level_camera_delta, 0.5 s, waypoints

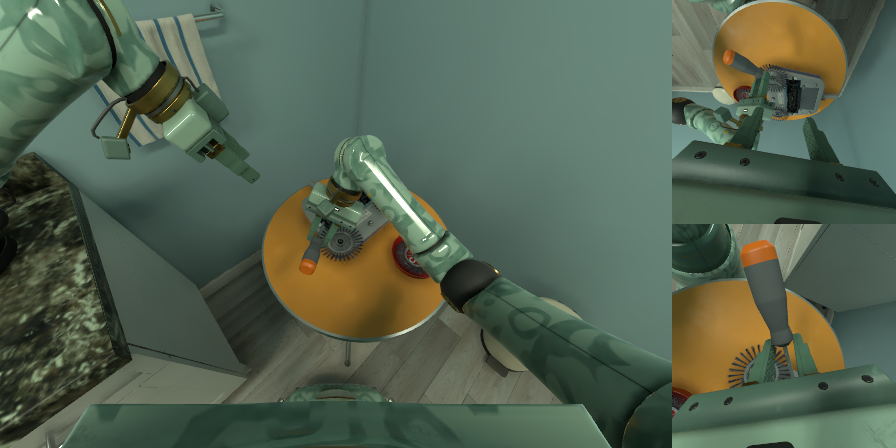R -41 432 296, -40 89 -21, -90 -35 26, 26. L -153 236 313, 40 89 21, -47 1 88, 56. Base. Head 0 52. Camera 1334, 0 79 61, 100 0 0

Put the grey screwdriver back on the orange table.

R448569488539429470474 L436499518500500500500 B500500500
